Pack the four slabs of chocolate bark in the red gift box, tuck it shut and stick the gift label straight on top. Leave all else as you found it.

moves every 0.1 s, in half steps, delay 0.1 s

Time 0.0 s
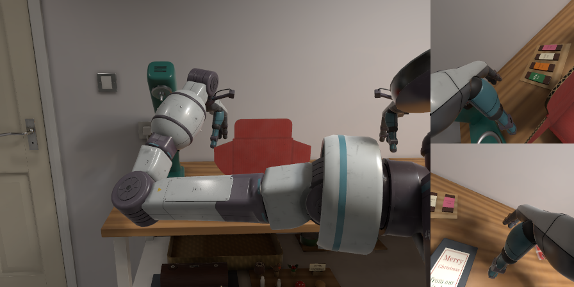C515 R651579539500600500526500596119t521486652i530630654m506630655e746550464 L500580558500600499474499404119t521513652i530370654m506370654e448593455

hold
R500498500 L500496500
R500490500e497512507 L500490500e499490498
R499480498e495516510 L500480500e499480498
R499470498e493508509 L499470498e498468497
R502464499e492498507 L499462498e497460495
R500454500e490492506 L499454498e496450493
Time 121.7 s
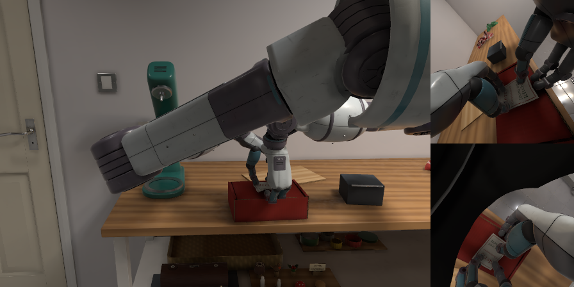C515 R540600489490567574507574434021t521539653i530581654m506580654e647544489 L537604515501600507403502478029t524466653i530416655m506417655e452553414

R502470461m500497500 L498506501502502499500i500501499
R503462458i500497500 Lt496503500
R502462464m500497501
R502470473 Lt496503500
R501484486m500499500 Lt496503500
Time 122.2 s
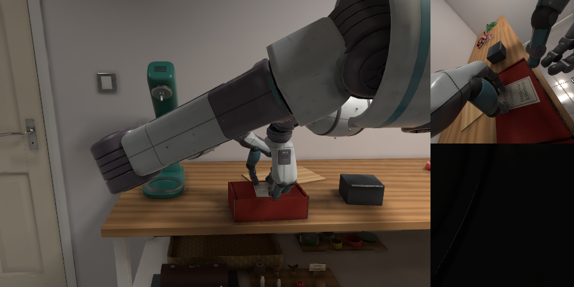C515 R541592480490567574507574434017t521539653i530576655m506577655e646543489 L537604515501600507402502478029t523466653i530417654m506417655e452553414

hold
hold
L498506504t496503501
R501500502t500499500i500502500m500502500 L498504501
R515490498t500496500i500505500m500505500 L504498491500504500500
R533478497t500492500i500508500m500508500 L508490474500506500500
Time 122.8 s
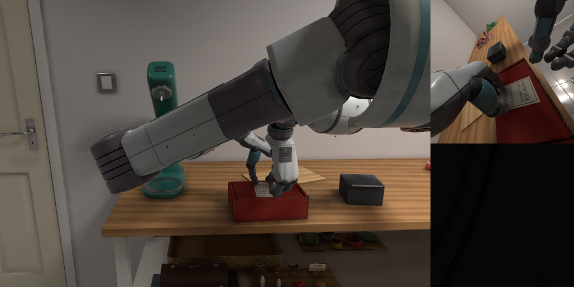C515 R542591479491567574507574434018t521539653i530577654m506577655e645542489 L537604515501600507402502478029t520467653i530417654m506417655e452553414

R554464493t500490500i500510500m500510500e550462517 L510486454501506497500t499503500
R571454490t500488500i500511500m500511500e561438524 L507492442t502499500
R577450489t500488500i500512500m500511500e565440519 L504508453t503498499
R572456487t501488500i500512500m500512500e563442516 L502522476498500501500
R555466495t501488500i500511500m500511500e549438515 L502510487
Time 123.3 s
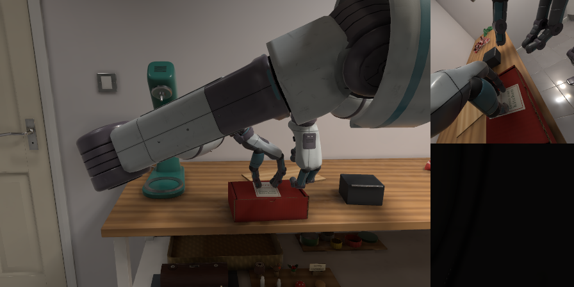C515 R557580477490567574507575434049t521524654i530593655m506593655e657532493 L539603505502600508402503482030t520468653i530417654m506417655e448549408

R537476499t500491500i500508500m500509500e532450511 L501492483
R519490500i500505500e516478504 L501486462
L502494450
R501498497 L501510460
L500524481
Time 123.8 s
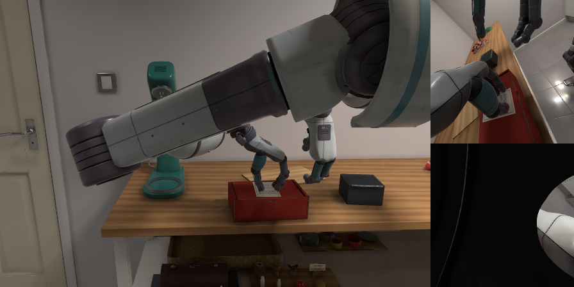C515 R564576476490567574507574434070t521513654i530603655m506603655e665523495 L539603496501600508402502481030t521467653i530417654m506417655e444545402

L501520497
hold
L501508502
Lt500500501
hold
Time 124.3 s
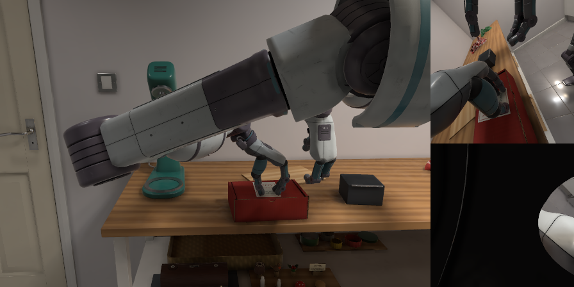C515 R564576476491567574507574433070t521513654i530603655m506603655e665523495 L540605496500600508402502481030t522468653i530417654m506417655e445545401

hold
hold
R499500503
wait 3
L500484500t500503500i500496501m500497500
L495462499t500508500i500493501m500493500
L470440497t500511499i500490500m500490499
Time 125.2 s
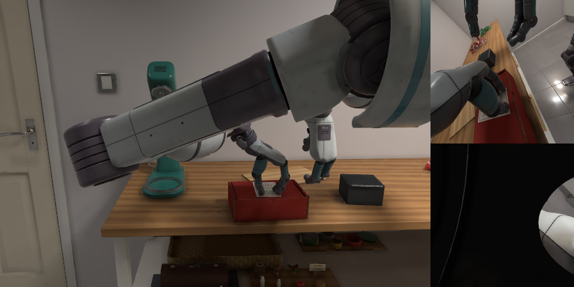C515 R564576476491567574507574433070t521513654i530603655m506603655e665523495 L540604495500600507402502482031t521468654i530417654m506417655e444545402

L441434491t500511500i500489500m500489500
R499500498 L416438485t500511500i500489500m500489500
L403448482t500510500i500489500m500489500
L398454482m500493500
L399454484
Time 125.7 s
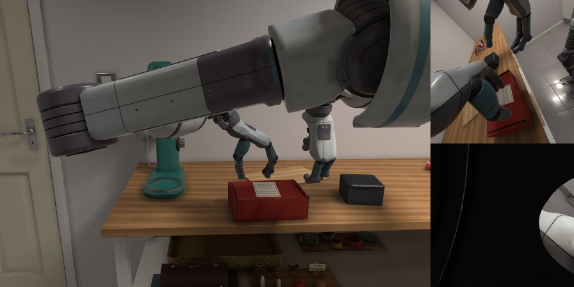C515 R564576476491567574507574434070t521513654i530603655m506603655e665523495 L524589493501600508402503482063t521483653i530400655m506400655e437526393

L403456486i500499500
L412458485
L430468488
L451478492
L475490497
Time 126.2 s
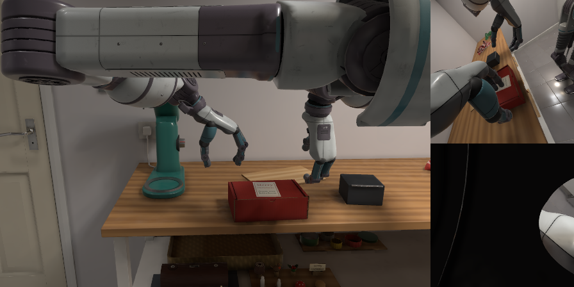C515 R564576476491567574507574434070t521513654i530603655m506603655e665523495 L501578489501600508402503482070t521487653i530397655m506397655e433496383

L490496499
hold
hold
hold
hold
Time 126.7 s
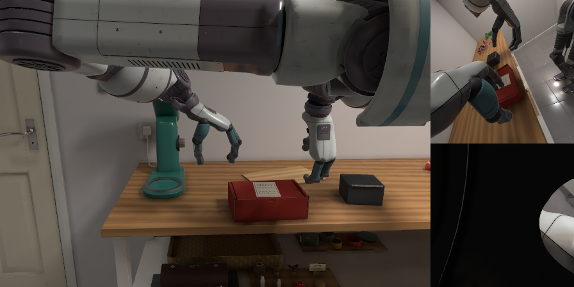C515 R564576477491567574507574433070t521513654i530603655m506603655e665523495 L498576488501600508402503482070t521487653i530397655m506397655e433492383

hold
hold
hold
hold
hold
